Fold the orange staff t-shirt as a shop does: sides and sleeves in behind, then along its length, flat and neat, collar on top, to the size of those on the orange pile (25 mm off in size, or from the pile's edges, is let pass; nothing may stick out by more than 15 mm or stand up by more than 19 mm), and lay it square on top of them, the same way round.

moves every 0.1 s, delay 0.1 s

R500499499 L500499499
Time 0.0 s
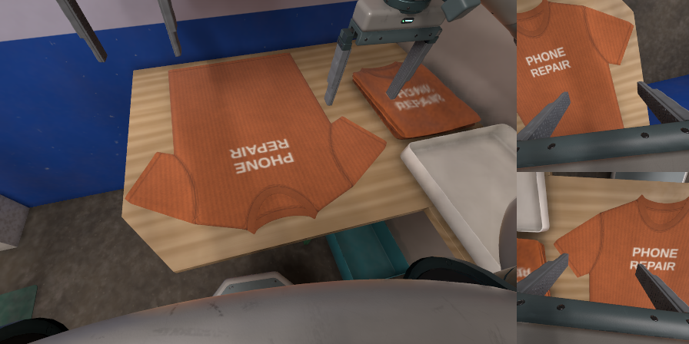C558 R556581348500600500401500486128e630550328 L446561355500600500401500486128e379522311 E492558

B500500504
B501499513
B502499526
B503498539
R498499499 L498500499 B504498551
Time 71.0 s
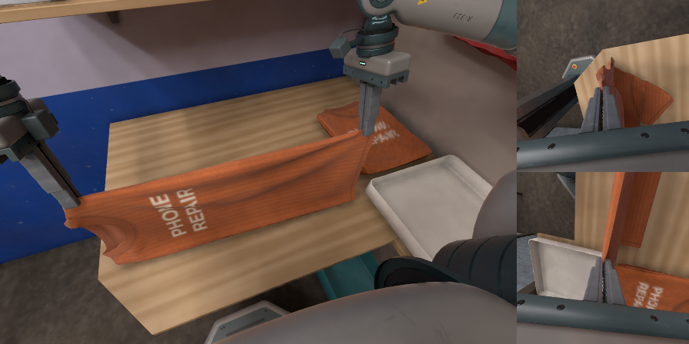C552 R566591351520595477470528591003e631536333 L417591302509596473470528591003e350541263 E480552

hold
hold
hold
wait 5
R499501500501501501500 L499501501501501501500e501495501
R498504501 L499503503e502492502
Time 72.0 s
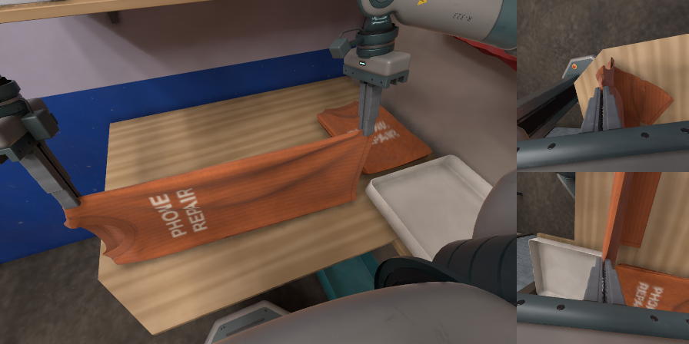C552 R566591351520595477470528591003e631536333 L417591302509596473470528591003e350541263 E480552

R497508504 L497506506e502492502
R497511506501501500500 L496509509e502496503
R495514510 L494514513e503500505
R495516512501501500500 L493517516500501500500
R494518514e492504508 L493519517
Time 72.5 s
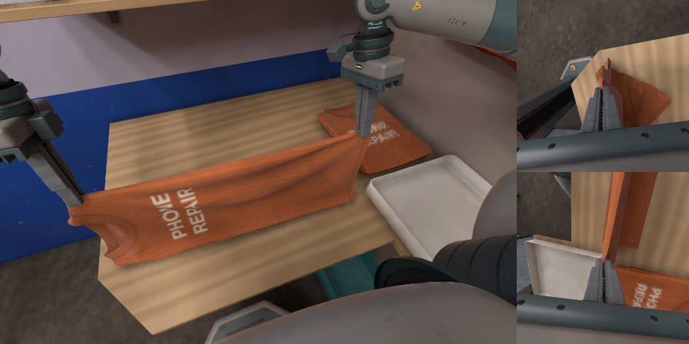C552 R565594353519595477471528592003e630537334 L416594305508596474471527592003e350539264 E480552

R494519515e490503509 L493520518
R494520516 L493520519
R493520517500501500500 L493521518
R493521517 L493521518
R493521518 L493521518
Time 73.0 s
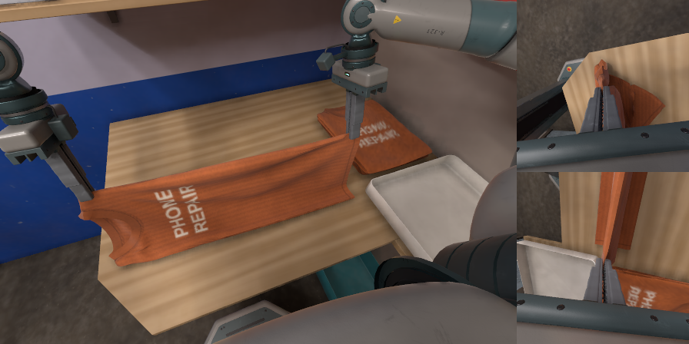C552 R563601359519595477472528592003e627539337 L414601312508596473472528592003e352542267 E480552

R493521518500500500500 L492521518
R493521518 L492521518500501500500
R493521518 L492521518
R493521518500500500500 L493521518499500500500
R493521519 L493521518
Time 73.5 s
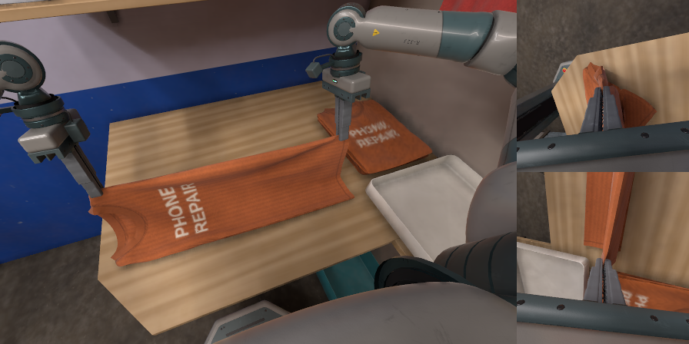C552 R560610366519595476472529592003e622542341 L411610320508596473472528592003e354547270 E480552

R493520519499500499500 L493521519
R493520519 L493521518499500500500
R492520519 L492521519
R492520519499500500500 L492521519
R492520518 L493521519499500500500
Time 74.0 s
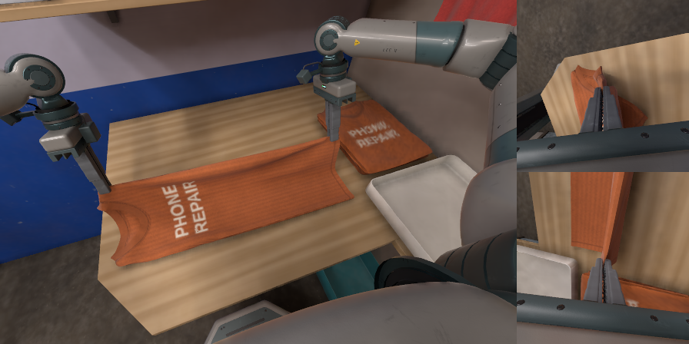C552 R558618373520595475472530591003e616545345 L408618327508595471472530591003e357552275 E480552

R493520519499500500500e480506512 L493520518
R493520519499500499500 L492520519499500499500e512510515
R492520519499500499500 L492520519499500499500e513510516
R492519519499500499500 L492520519498500499500e515509518
R492520519499500499500 L492520519
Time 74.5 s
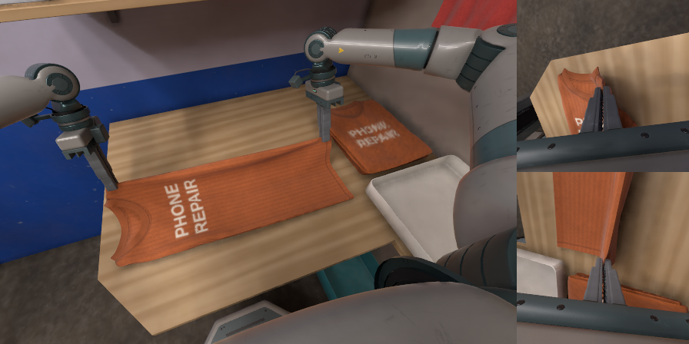C552 R555626381520594473473532591003e609548349 L406626335509595469472532590003e360556279 E480552

R492519520498500499500 L492519519498501500500
R493519520498500499500 L492519519498500500500
R492518520497500499500 L492519519497500499500
R493519520497500499500 L492519520497500499500
R492519520497500499500 L492519520497500499500
